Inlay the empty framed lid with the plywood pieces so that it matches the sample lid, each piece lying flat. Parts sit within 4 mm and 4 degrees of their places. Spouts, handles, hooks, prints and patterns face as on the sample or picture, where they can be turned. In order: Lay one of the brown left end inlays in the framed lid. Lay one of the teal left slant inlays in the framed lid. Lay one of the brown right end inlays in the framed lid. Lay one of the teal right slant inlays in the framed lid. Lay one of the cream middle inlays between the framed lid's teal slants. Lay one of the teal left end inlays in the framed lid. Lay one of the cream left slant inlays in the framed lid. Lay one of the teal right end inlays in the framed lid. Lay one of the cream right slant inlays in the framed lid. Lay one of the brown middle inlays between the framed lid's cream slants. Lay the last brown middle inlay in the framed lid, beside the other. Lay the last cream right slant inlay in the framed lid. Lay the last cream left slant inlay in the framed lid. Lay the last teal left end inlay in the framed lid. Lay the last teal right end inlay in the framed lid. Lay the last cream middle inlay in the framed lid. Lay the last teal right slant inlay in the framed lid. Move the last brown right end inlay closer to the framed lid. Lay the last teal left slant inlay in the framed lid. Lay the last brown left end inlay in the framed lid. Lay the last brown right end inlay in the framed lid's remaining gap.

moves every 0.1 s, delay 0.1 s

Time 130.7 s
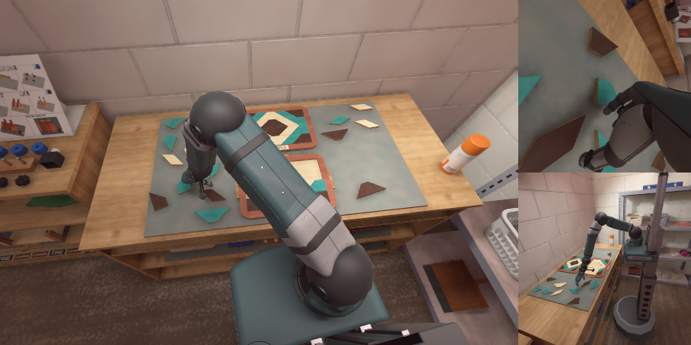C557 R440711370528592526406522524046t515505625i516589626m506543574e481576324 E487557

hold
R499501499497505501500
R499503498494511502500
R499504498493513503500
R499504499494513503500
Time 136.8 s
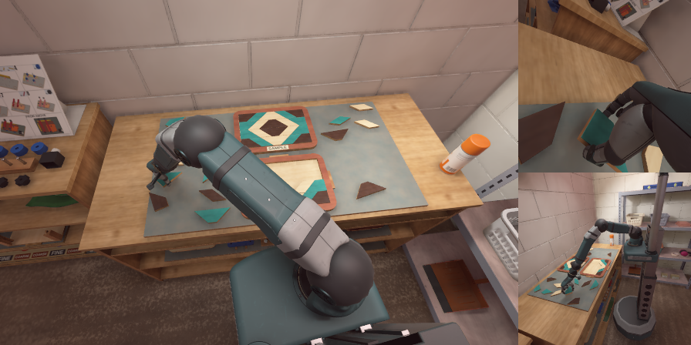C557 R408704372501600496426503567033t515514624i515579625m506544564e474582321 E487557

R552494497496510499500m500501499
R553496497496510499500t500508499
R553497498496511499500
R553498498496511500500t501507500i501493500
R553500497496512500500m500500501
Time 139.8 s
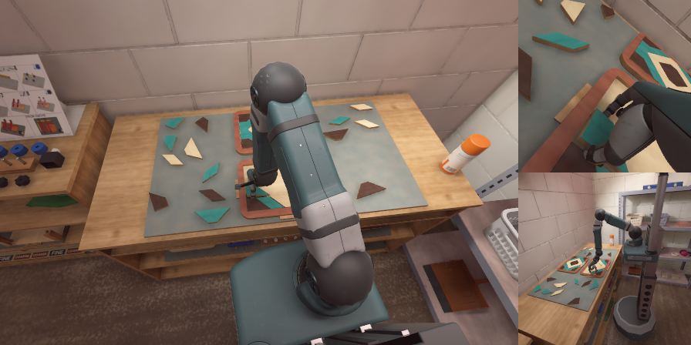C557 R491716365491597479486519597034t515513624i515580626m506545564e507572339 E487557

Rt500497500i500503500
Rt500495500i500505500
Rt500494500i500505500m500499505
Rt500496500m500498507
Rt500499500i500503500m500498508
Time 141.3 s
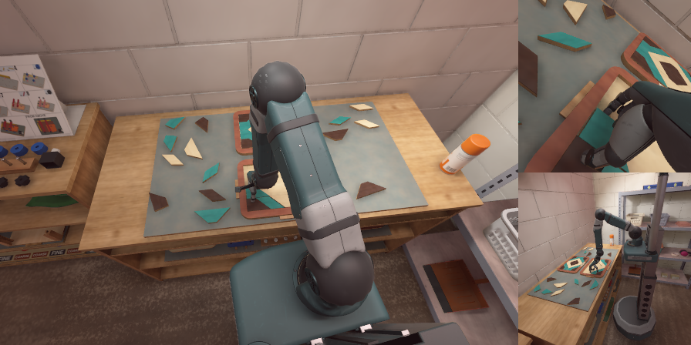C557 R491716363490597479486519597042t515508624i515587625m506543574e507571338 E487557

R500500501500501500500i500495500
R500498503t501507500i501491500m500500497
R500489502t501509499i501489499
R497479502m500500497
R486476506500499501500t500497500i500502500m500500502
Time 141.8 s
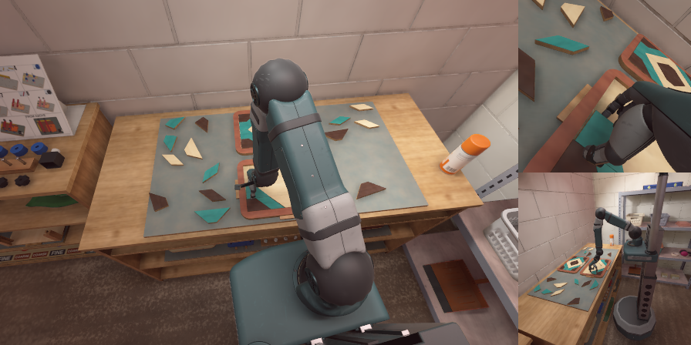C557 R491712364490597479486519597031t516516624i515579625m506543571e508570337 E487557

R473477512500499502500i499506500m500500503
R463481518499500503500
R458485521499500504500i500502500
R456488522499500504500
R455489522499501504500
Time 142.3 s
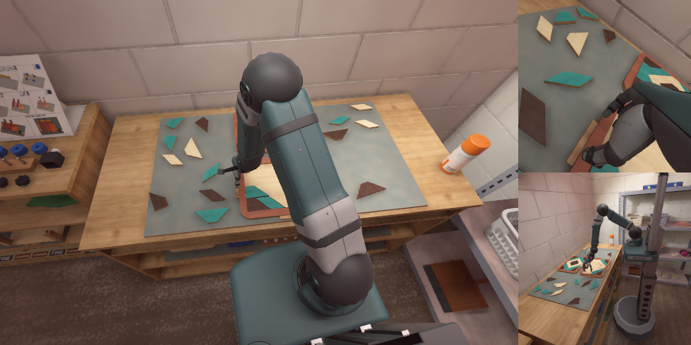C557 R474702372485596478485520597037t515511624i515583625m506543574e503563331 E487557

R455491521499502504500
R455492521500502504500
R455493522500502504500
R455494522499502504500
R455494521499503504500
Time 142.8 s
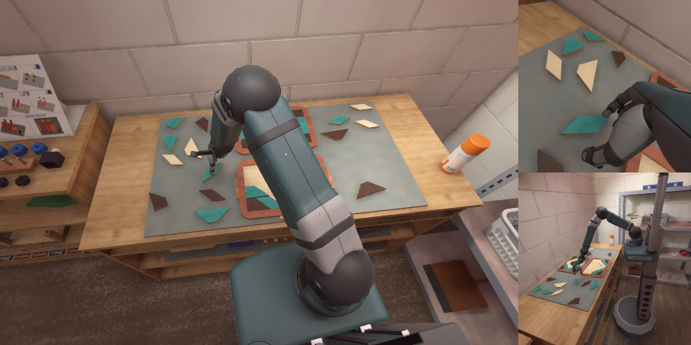C557 R449697384478595477486521597037t515511624i515583625m506543574e495567329 E487557

R455495521499503505500
R456496522499504504500
R456497522499504504500
R456498522499504504500
R455499522499504504500
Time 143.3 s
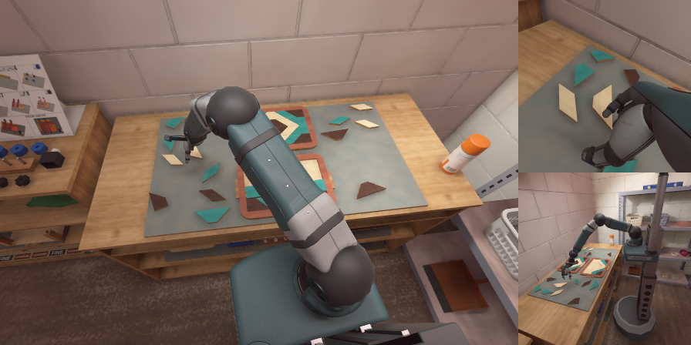C557 R424695396470592475490523597037t515511624i515583625m506543574e487579331 E487557

R456500522499504505500
R458503521499504504500
R465507518499503504500
R474509513500503503500
R486506507
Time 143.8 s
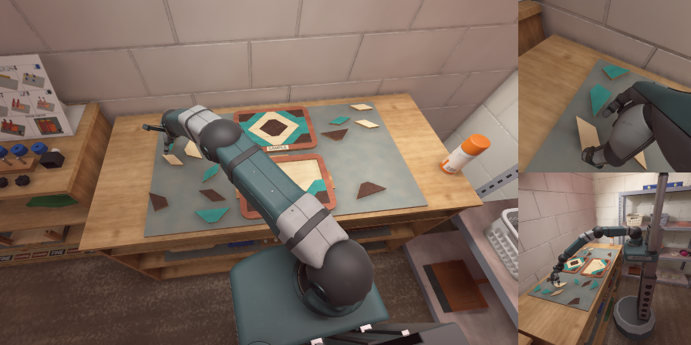C557 R401697407462589475496525597037t515511624i515583625m506543574e478605333 E487557

hold
hold
hold
hold
R500505500e500505500
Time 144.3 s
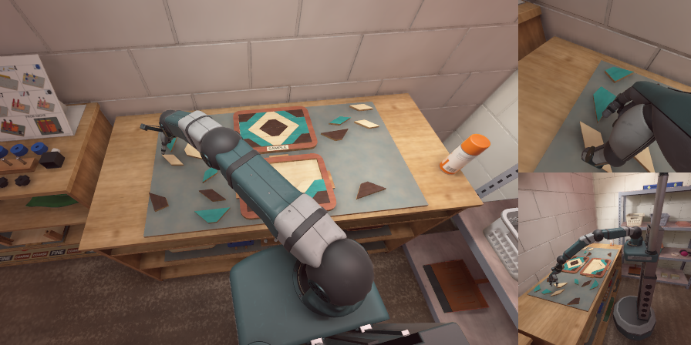C557 R400698408461589475496525597037t515511624i515583625m506543574e478607333 E487557

R500513500500500500500e500514500
R500521500e500521500
R500524501e500524500
R500523500e500523500
R500518500e501518499
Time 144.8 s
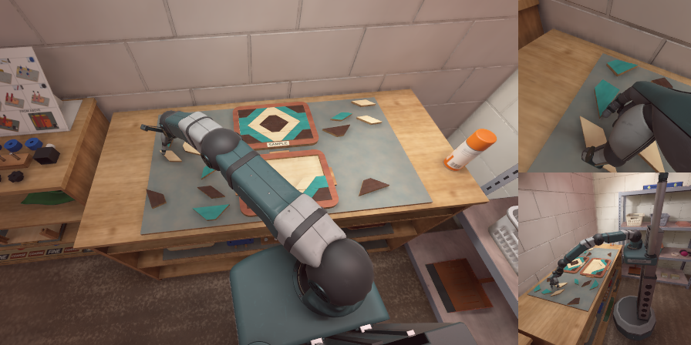C557 R400699408461589475496525597037t515511624i515583625m506543574e478607333 E487557

R500509500e500510500
hold
hold
hold
hold
R500502500
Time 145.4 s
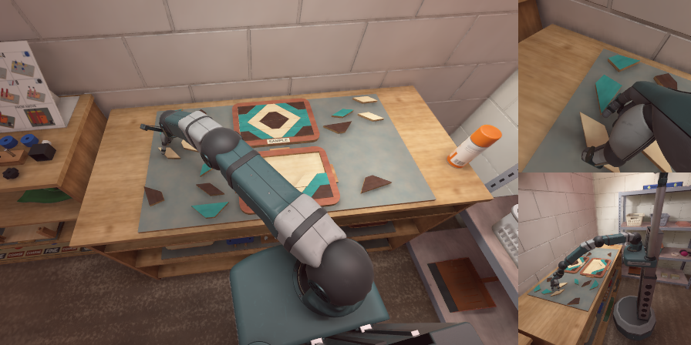C557 R400698408461589475496525597037t515511624i515583625m506543574e478608333 E487557

R500506500
R500512501500501500500
R500514501
R500512499
R500506495
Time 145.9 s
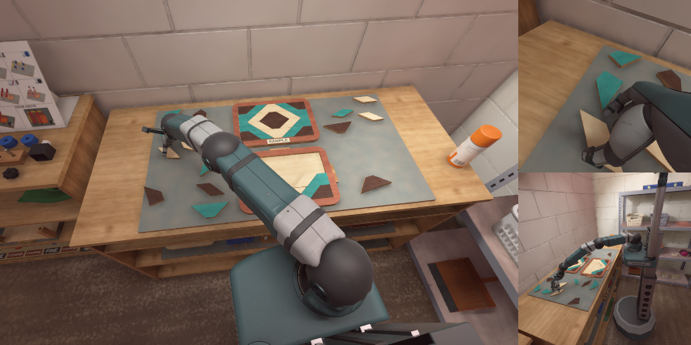C557 R400703408461589475496525597037t515511624i515583625m506543574e478612333 E487557

R500502490500499500500
R499500486500498500500
R499500484500498500500
R499500483500498500500
R499500483500498500500
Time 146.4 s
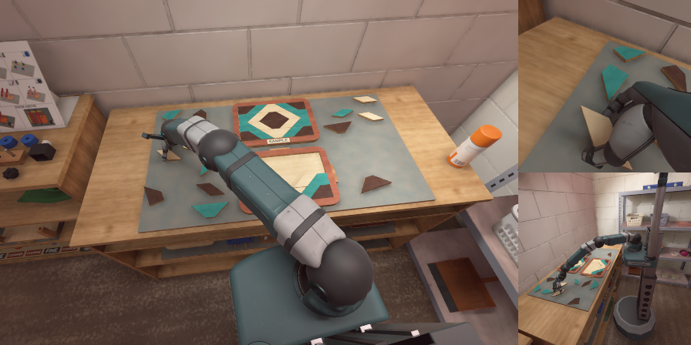C557 R400704403461589475494525597037t515511624i515583625m506543574e477607332 E487557

R499500483500498500500
R500500483
R502500483500498500500
R502500483
R502500483499498500500
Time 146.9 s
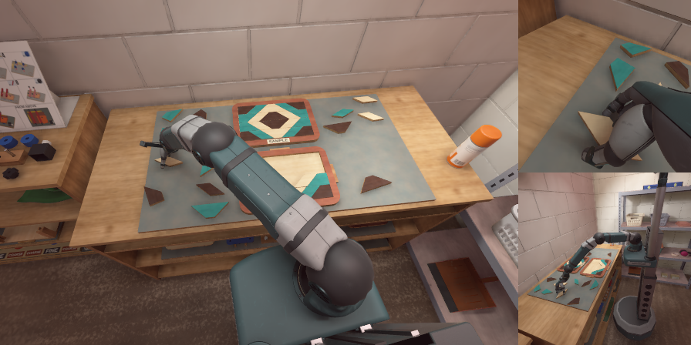C557 R400704394462589474491525596037t515511624i515583625m506543574e475599329 E487557

R503500483
R504500484500498500500
R504500484
R504500484
R505500484499499499500
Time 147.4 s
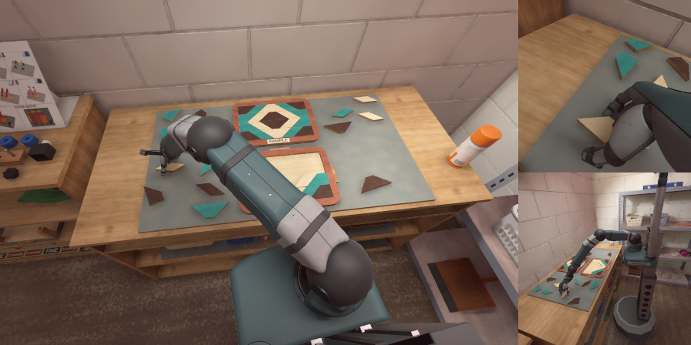C557 R402704385462589473488525596037t515511624i515583625m506543574e475592327 E487557

R506500484500498499500
R506500484
R506500485500499500500
R506499486
R504490492
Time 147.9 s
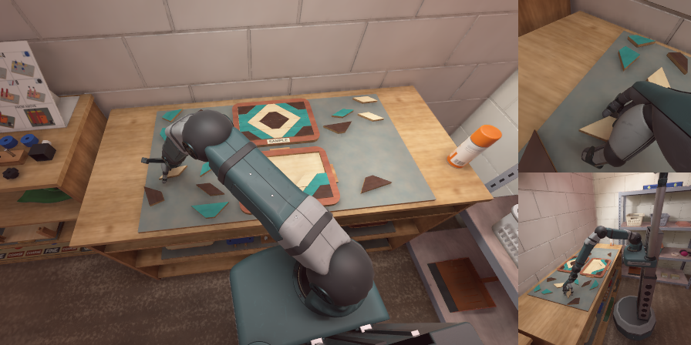C557 R405704377463589472486525596037t515511624i515583625m506543574e475586324 E487557

R502482498500500500500
R505485501504502505500
R510492503508503510500
R512497504509504513500
R512501503509504513500
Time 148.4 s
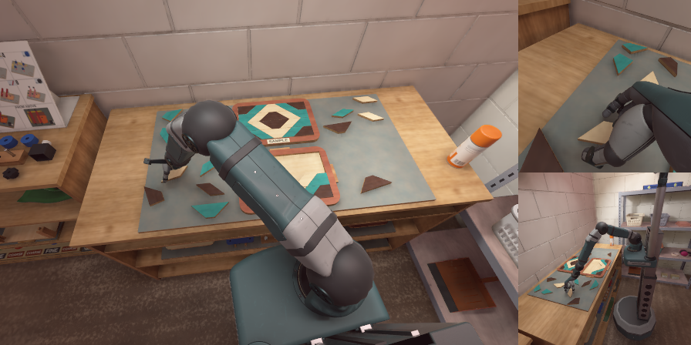C557 R408698376454586480486516598037t515511624i515583625m506543574e478579323 E487557

R510506503509504512500
R508510503507503510500
R505508501
hold
hold
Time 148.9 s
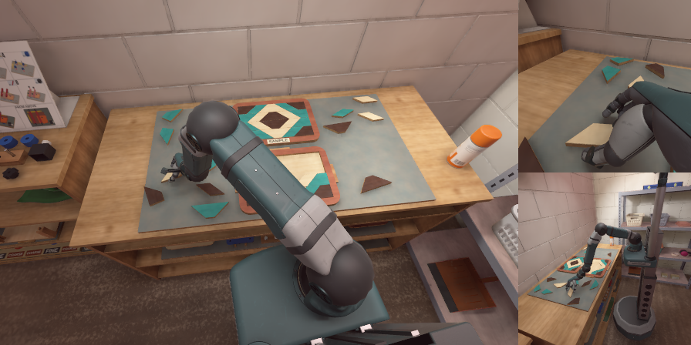C557 R412701377440579492490502599037t515511624i515583625m506543574e478582325 E487557

R500501502502496495500
R500502503504492490500
R499502503503490488500
R499503503503490488500
R499503503503490489500
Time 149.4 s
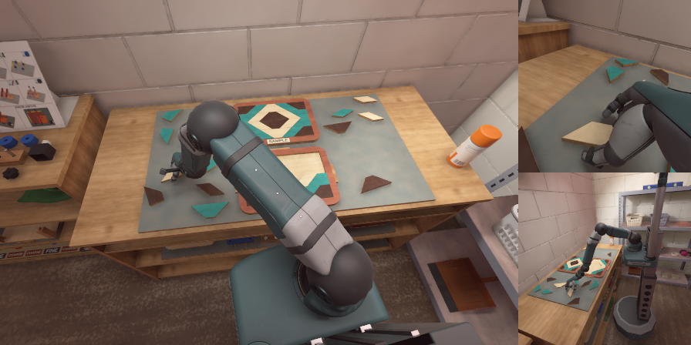C557 R412702378451586490481500598037t515511624i515583625m506543574e478582325 E487557

R500503503503490489500
R499504502502490490500
R499505502502492491500
R500508501501495495500
R500508501
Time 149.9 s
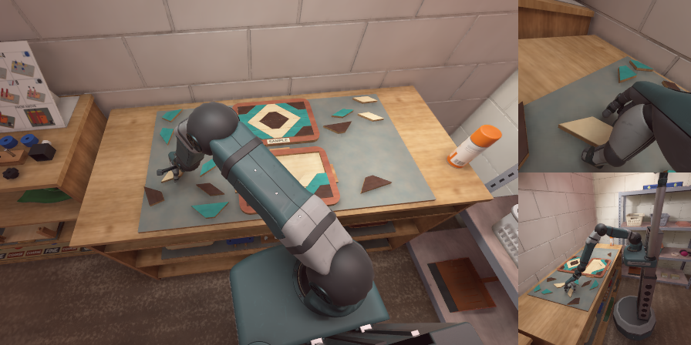C557 R412704379470595487463501593037t515511624i515583625m506543574e477583325 E487557

R500506500
R500502500
hold
hold
Rt500512500i500488500
Rt500504500i500496500
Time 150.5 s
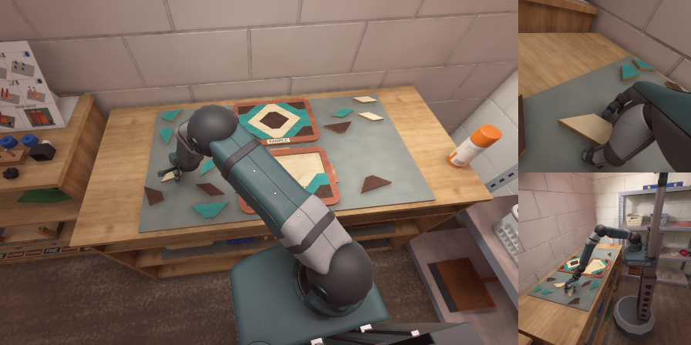C557 R412706380472595487462501592036t516511624i516582625m506543574e477585326 E487557

Rt500508499i500492499m500500498
Rt500511498i501489498m500500497
R501502499499503502500m500500497
R502501499497507506500t500509499i500491499m500500497
R502501500496511509500t500508499i500493499m500500497
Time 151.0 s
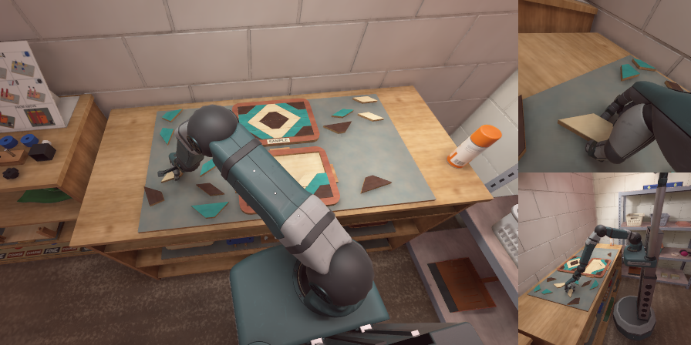C557 R412707380470595487463501593021t516522624i516572624m506543571e477585326 E487557

R502501500497511511500t501508499i500492499m500500497
R503502499497511511500t501509499i501492499m500500497
R502502499497511512500i501491499m500500497
R502502500498510512500m500500497
R502502500498509512500
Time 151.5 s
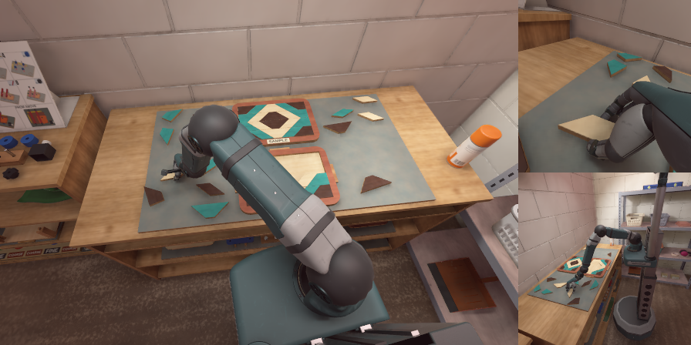C557 R413706380448585490484502599020t515523624i516572625m506543567e477586327 E487557

R502503499499509513500m500500497
R503503499499509514500
R502497499499507511500
R501486500t502508498i501490498m500502499
R501472500t502507499i500492499
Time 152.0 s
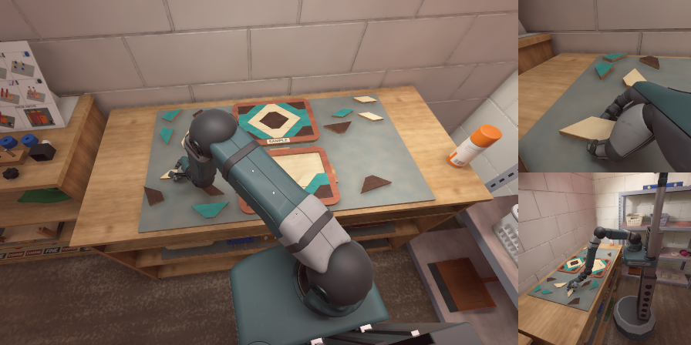C557 R413706379431573497497502600020t515523624i515572625m506543563e477589327 E487557

R503460500t502503499i500495499m500501500
R515461498499502499500t501503500i500497500m500500502
R534473495498504498500m500499503
R549484493497506498500t500505499i501496499
R553490493496507498500t500506499i501494499m500500501
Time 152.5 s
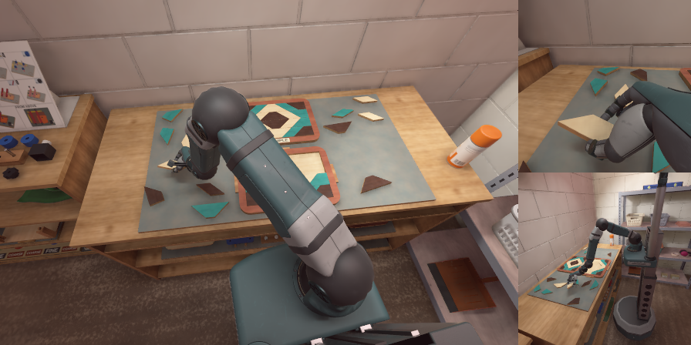C557 R421689379431573498501503600021t516522624i515572625m506545564e484572324 E487557

R554494493496508497500t500507499i501493499m500500499
R555497493496508497500t500508499i501492499
R555498493496509498500t500509498i501491498m500500498
R555499493496509498500
R555500493496510497500t500511498i501489498
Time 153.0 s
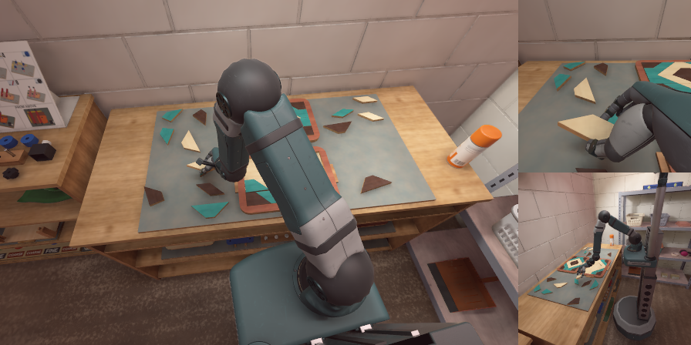C557 R450686375434575503516510598020t516523624i515572625m506544564e496561324 E487557

R555500493496510498500
R556501493496511498500
R556503493495512498500
R556504493495512498500
R556506493496513498500
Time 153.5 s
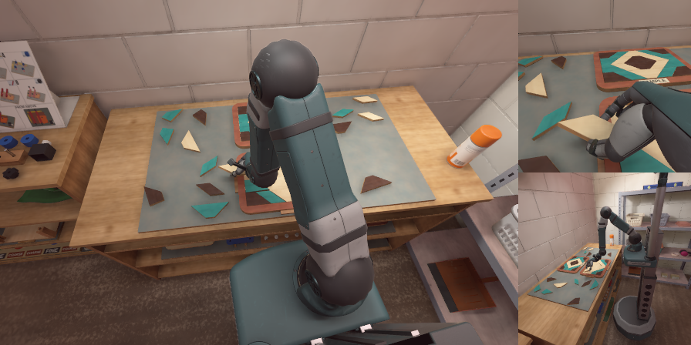C557 R480686370438578510536516592020t515523624i515572625m506544563e509555326 E487557

R555508493496514499500t501509498i501490498m500501499
R554511494496514499500
R544516495496511499500i501491498
R526523498498507499500
R512521500t500508499
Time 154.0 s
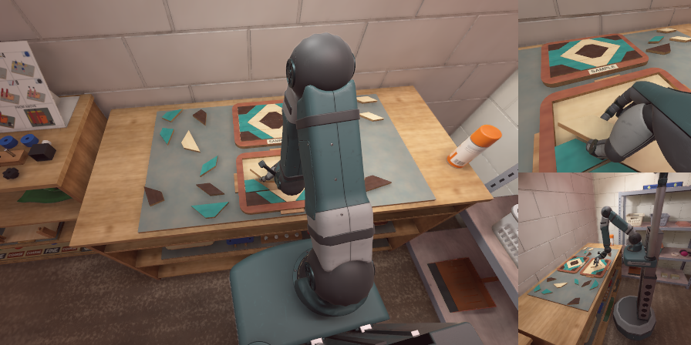C557 R507691367443580518557522579021t515523624i515572625m506545562e522557332 E487557

R505511500t500505499i501494499m500499501
Rt500504499i501495499m500499502
Rt500505499m500499503
hold
R500503502m500500502
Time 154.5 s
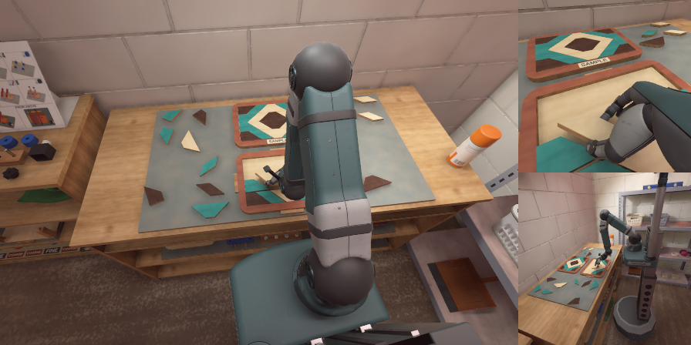C557 R510697366444580519559522578021t515522624i515572625m506544565e524562336 E487557

R500507502
R500510502500501500500
R500511501
R500510500
R500508499
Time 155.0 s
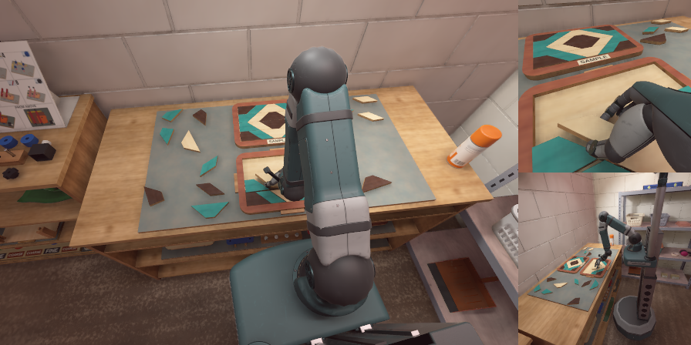C557 R510701367444580520559523577021t515522624i515572625m506544566e523567340 E487557

R500505500
hold
hold
R500500500500500500500t500505500i500496500
Rt500502500i500499500
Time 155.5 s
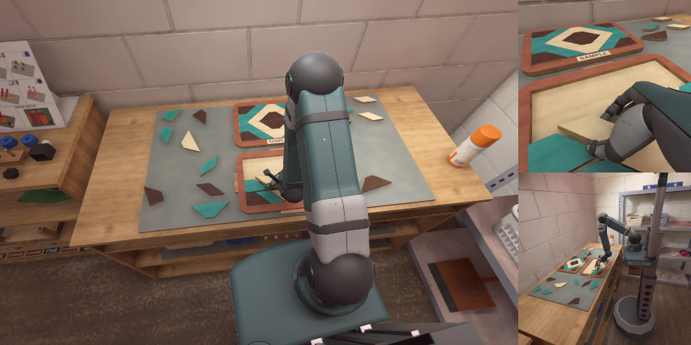C557 R510703367444580520559522577021t515522624i515572625m506544566e523569341 E487557

Rt500499500i500501500
Rt500496500i500503500
Rt500495500i500504500
hold
Rt500497500m500499503
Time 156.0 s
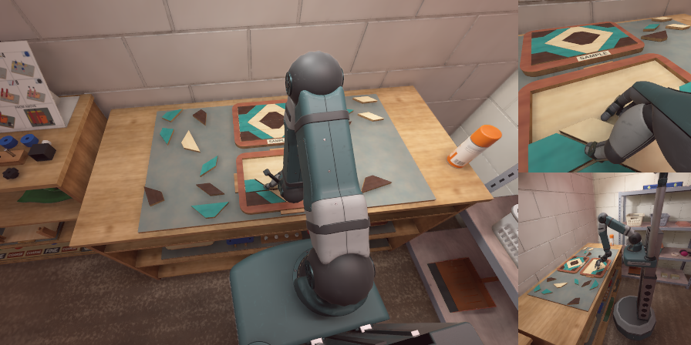C557 R510703367444580520559523577027t515518624i515575625m506544566e523569341 E487557

Rm500499505
Ri500501500m500500506
R499500498500501501500m500500505
R498500496501501501500
R498500495501500501500m500500502
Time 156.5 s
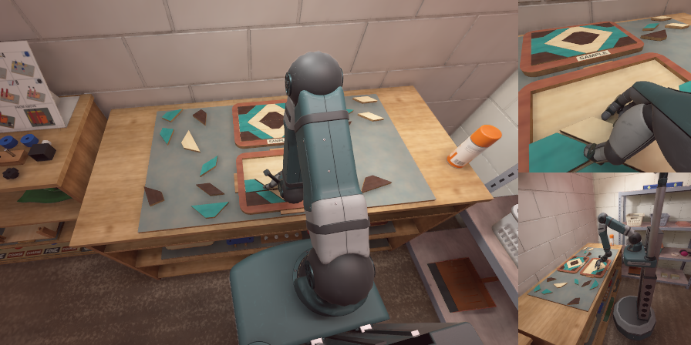C557 R509703366443580520559523577029t515516624i515577625m506544573e523569341 E487557

R498500496501500501500
R497501495501501502500
R497501495
R499500496
R501500497
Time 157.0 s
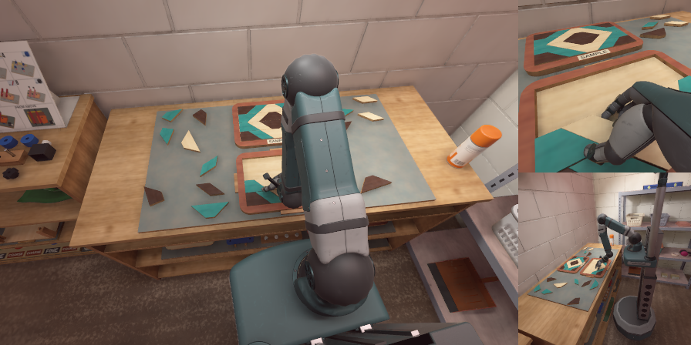C557 R508703364442578522559523577029t515516624i515578625m506544574e522570342 E487557

hold
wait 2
R501500501t500491500i500509500
R502497503500501500500i500511500
R502487502i500512500
R503478503500500499500i500505500
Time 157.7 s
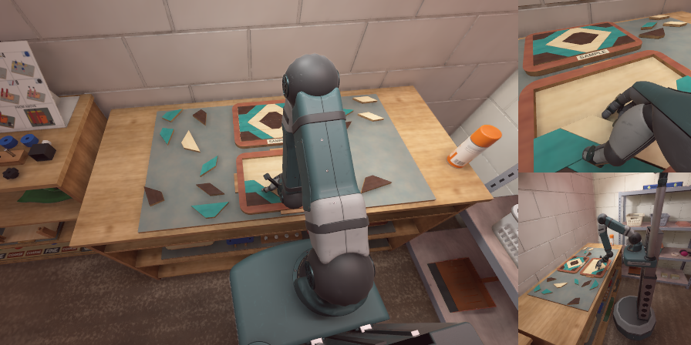C557 R509703364442578522560523577038t515510625i515584626m506544574e522570341 E487557

R513476513501498495500i500499500
R526480525502496490500i500497500
R534485534501495487500
R538490537501493485500
R539493537501492484500
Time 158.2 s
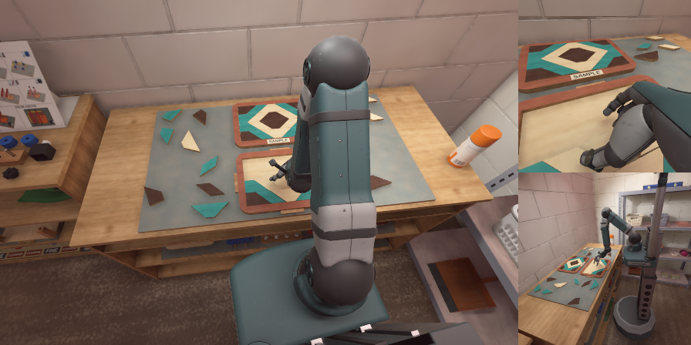C557 R519692374451585521559514580043t515507624i515587625m506544574e530558333 E487557

R539495537500492485500
R540495538499491485500
R540496538499490485500
R539498537499489485500
R539499536499489485500
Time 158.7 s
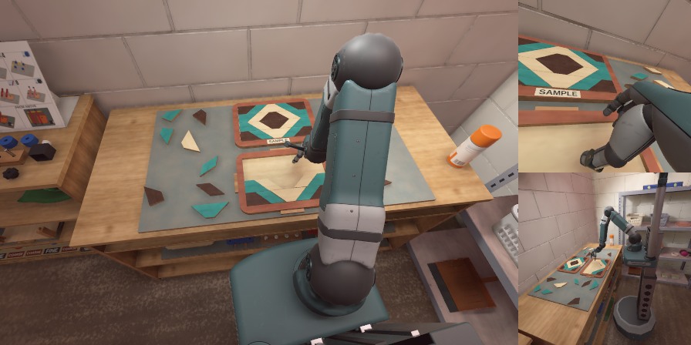C557 R542690396477596513544498590043t515507624i515587625m506544574e543558333 E487557

R539499536498489485500
R538500535498488485500
R537500535498488485500
R536501535497488486500
R536503534497488486500
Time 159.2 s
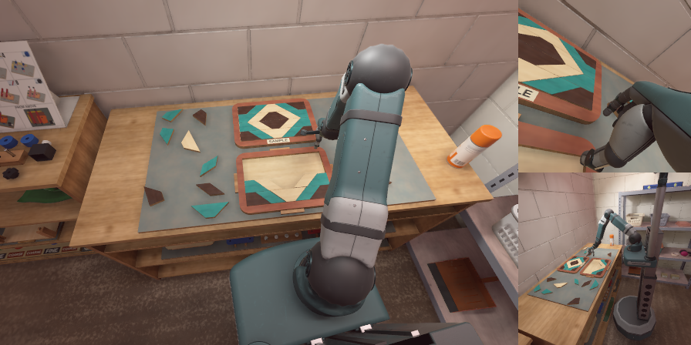C557 R561690414499600507524493597043t515507624i515587625m506544574e549564337 E487557

R536504534498488486500
R535504533497488486500
R534505533497487486500
R535508533497487486500
R533512531497488487500
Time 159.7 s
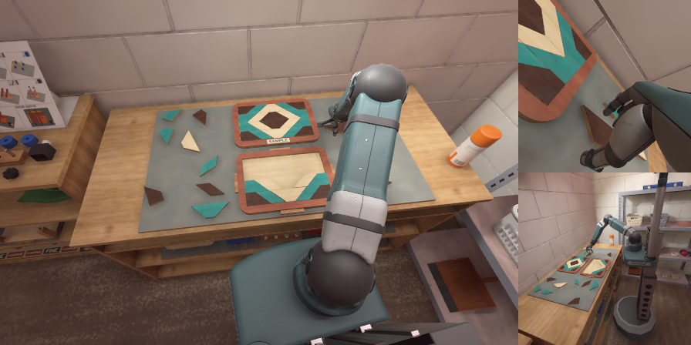C557 R584692434526596503496498600043t515507624i515587625m506544574e557581345 E487557

R523518522498491491500
R512522511499495495500
R505515504
R501506501
hold
